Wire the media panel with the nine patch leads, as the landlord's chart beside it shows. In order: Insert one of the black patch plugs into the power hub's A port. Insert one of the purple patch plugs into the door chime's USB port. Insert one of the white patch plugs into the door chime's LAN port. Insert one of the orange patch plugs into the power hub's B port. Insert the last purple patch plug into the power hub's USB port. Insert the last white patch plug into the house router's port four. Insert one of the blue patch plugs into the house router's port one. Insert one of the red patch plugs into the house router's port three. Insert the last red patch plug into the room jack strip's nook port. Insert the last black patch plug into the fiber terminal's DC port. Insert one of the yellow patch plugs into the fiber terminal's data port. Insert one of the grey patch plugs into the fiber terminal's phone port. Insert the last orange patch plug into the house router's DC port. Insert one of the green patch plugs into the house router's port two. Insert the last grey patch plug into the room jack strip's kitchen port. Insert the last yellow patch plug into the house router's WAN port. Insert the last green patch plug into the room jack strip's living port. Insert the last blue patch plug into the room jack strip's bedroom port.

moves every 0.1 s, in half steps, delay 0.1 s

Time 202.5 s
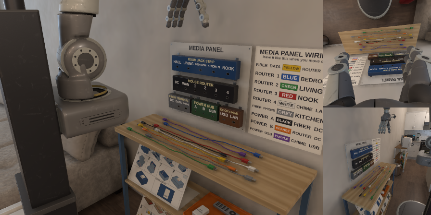C519 R527502510500600500442500582153t500408676i530590678m500590678r470590678e458428440

hold
Ri500503499r500503499
Ri500513494r500513494
Ri500520490r500520490
Ri500527483r500527483
Ri500521485r500521485
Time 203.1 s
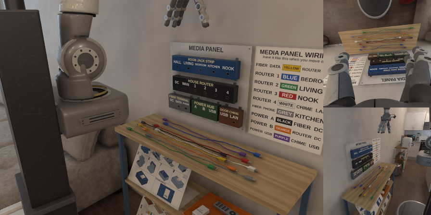C519 R527502510500600500442500582153t500408676i530606671m500590678r470606671e458428440

Ri500513490r500513490
Ri500507494r500507494
hold
Rt500501500m500499500
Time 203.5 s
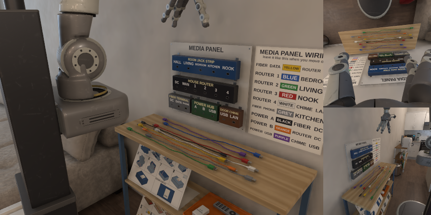C519 R527502510500600500442500582153t500407676i530624658m500590678r470624658e458428440

R500500500506500493500t500509500m500491500
R500500500512500482500t500512500i500502498m500488500r500502498
R497498499512500482500t500511499m500489499
Rt500509499m500490499
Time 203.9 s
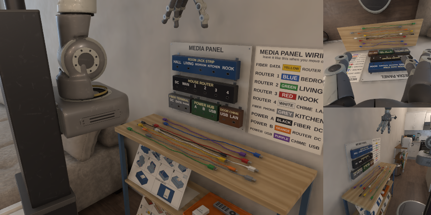C519 R527502511508600506442500582139t500417677i530622660m500579679r470622660e453427438

Rt500507500m500489500
Rt500507500m500488500
Rt500507500m500488500
Rt500507500m500488500
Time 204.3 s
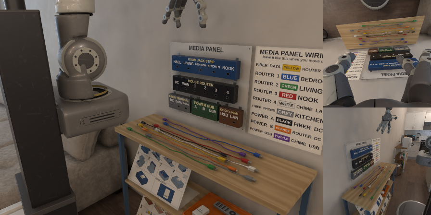C519 R527502511509599507442500582116t500426676i530622660m500565678r470622660e451427436

Rt500508500m500488500 B496500507
Rt500508499m500488500 B488500522
Rt500509499m500488496 B478499540
R490496497t500509500m500488491 B470499553
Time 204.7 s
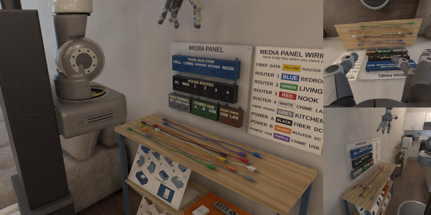C519 R521502513509599508439499579092t500435676i530622660m500550678r470622660e448427435

Rt500510500m500487483 B466498558
Rt500510500m500488486 B468498557
R503500501t500510500m500489492 B473499548
Rt500512493m500490498 B481499533
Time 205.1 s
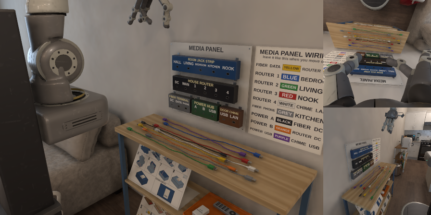C519 R491502517508599509426500567064t500446676i530622660m500533661r470622660e435427429

R504502500500500500500t500512489m500488500 B491500516
Rt500512485m500495500 B499500510
Rt500512488m500495500 B504500519
Rt500509493m500496500 B506500535
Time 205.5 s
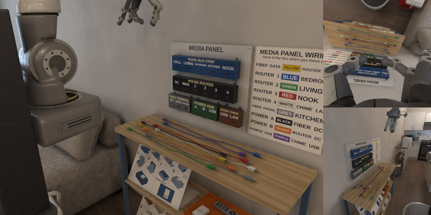C519 R484502519508599510422500563037t500462663i530622660m500522660r470622660e430427426

Rt500507497 B508500549
Rt500505500 B509500560
R499500503t500505500 B510500567
Rt500507500 B511501571
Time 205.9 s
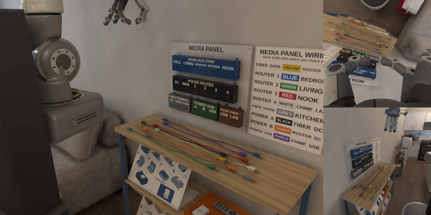C519 R467502531506599511413500550025t500471658i530622660m500519660r470622660e429427431

B511501570
Rt500505500 B510500564
Rt500500499m500498499 B509500556
Rt500503498i500501499m500493497r500501499 B507500546
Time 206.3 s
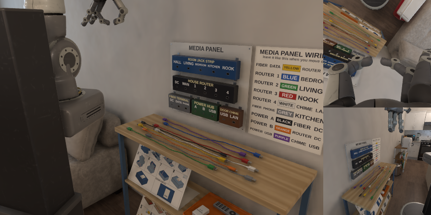C519 R442502543504599511405500531019t500477658i530622660m500518660r470622660e426427437

R502500499t500500499i500503497m500499499r500503497 B505500532
Rt500504499i500501499m500496498r500501499 B502500516
R506500498t500502501i500505496m500504502r500505496
hold
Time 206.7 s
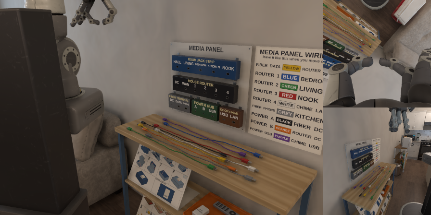C519 R432502546503599512403500523013t500479657i530621661m500514658r470621661e424427440

Rt500500501i500503497r500503497
Ri500501499r500501499
hold
hold
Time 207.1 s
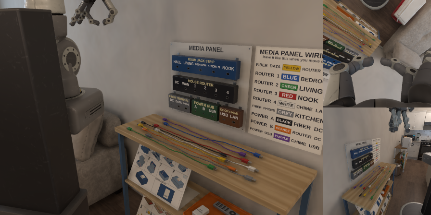C519 R433502546503599512403500523016t500479658i530625657m500518660r470625657e424427440

R500502500
R500510500e500510500
R500526500e500528500
R500540500e500540500
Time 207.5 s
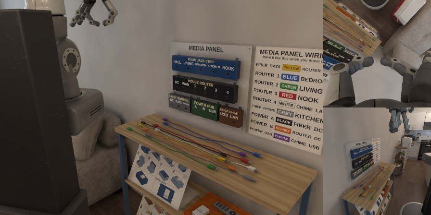C519 R433504546503599512403500523016t500479658i530625657m500518660r470625657e424428440

R500550500e500542500
R500550500e500540500
R500542500e500540500
R500538500e500540500
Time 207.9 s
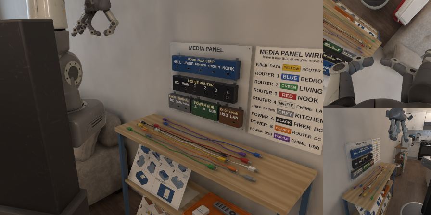C519 R433514546503599512403500523016t500479658i530625657m500518660r470625657e424437440

R500536500e500540500
R500526500e499540498
R502510499
hold
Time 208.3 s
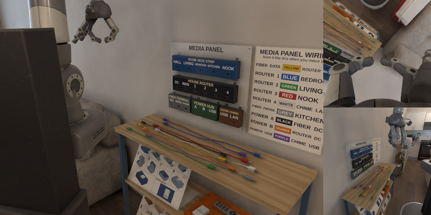C519 R433521546503599512403500523016t500479658i530625657m500518660r470625657e424446440

hold
R500504500
hold
hold
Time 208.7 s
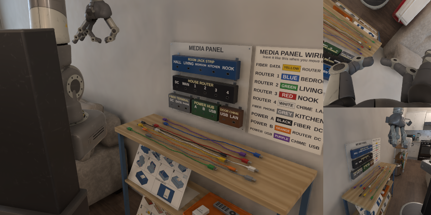C519 R433521546503599512403500523016t500479658i530625657m500518660r470625657e424446440

R504502499
R511504500501502497500
R522508500502506493500
R532512500501508491500
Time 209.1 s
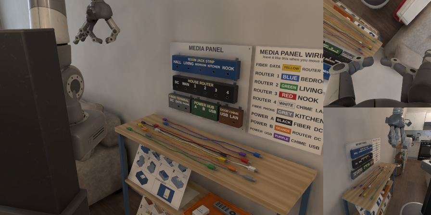C519 R435522546504599512403501524016t500479658i530625657m500518660r470625657e424446439

R543516501502508489500
R556520500503510486500
R563524497504512481500
R569524497507514478500
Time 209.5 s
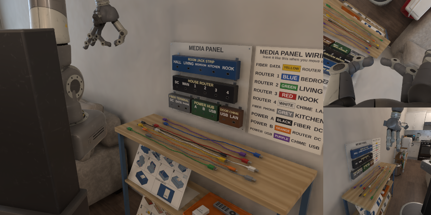C519 R446526546515598513406510532016t500479658i530625657m500518660r470625657e425446440

R576524496508514477500
R583524494508514477500
R589526491510512475500
R588526490510512475500
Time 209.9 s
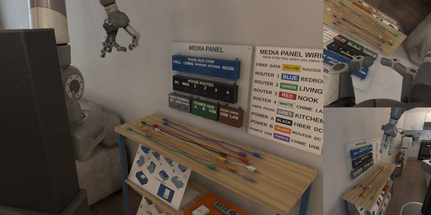C519 R464531545532593516412523542016t500479658i530625657m500518660r470625657e425446439

R587526488511510474500
R586526488514508475500
R580526486515506477500
R575528484515504477500
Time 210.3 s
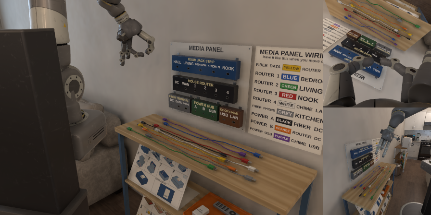C519 R483537543549584521421534551016t500479658i530625657m500518660r470625657e426446439

R565532486516500481500
R554538485516496485500
R540542482515492490500
R527548481515490494500e508500488
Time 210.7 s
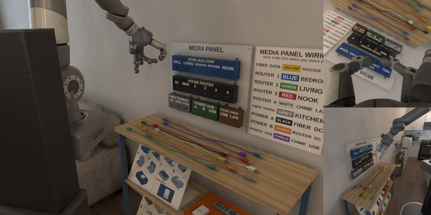C519 R497544540559575530425537555016t500479658i530625657m500518660r470625657e426446438

R514552482515488499500
R506560487517484504500
R499562492521480509500
R491546504520478514500
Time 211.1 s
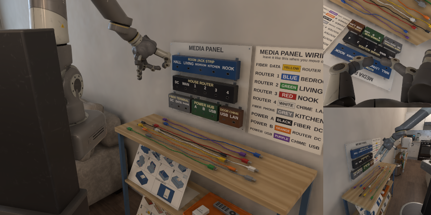C519 R500553539556571542421532553016t500479658i530625657m500518660r470625657e427446437

R487518516518482512500
R489500528515484511500
R489492532514484514500
R491486531512484515500
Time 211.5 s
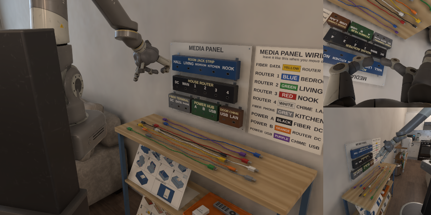C519 R497557543543570558412517544016t500479658i530625657m500518660r470625657e428446437

R492486524508486514500
R492488518503486514500
R491492510499488513500
R492496501495490515500
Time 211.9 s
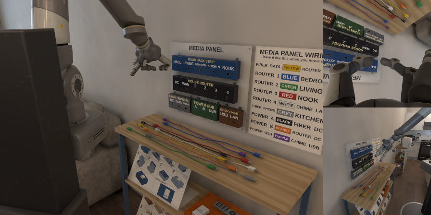C519 R494554548529571564406506535016t500479658i530625657m500518660r470625657e429446439

R495502493493492516500
R499504485488494513500e498502511
R500508478485496512500e496502512
R499508470482496514500e496500512
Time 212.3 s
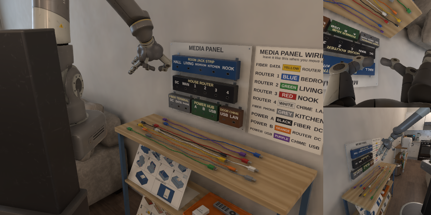C519 R493555547519576562405499530016t500479658i530625657m500518660r470625657e430446440

R506508461478498515500e496500512
R512508463480502510500e497502510
R514508469483506506500e497502510
R513504472485508506500e497500510
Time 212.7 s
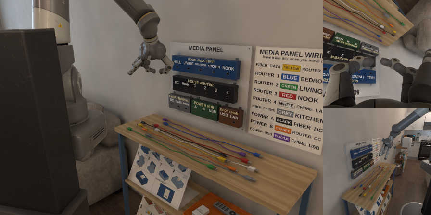C519 R495557539512585551405495530016t500479658i530625657m500518660r470625657e429447441

R513502473487508505500
R514502475489508504500
R512500480491508504500
R511500483491508504500
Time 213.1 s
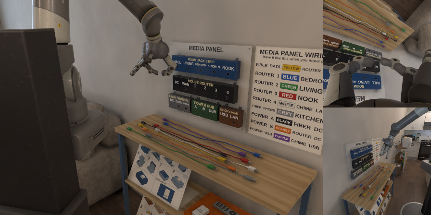C519 R497557533511590542407494537016t500479658i530625657m500518660r470625657e429447443

R509500486493508503500
R508500488494506502500
R505500492496504501500
R502500495497502499500
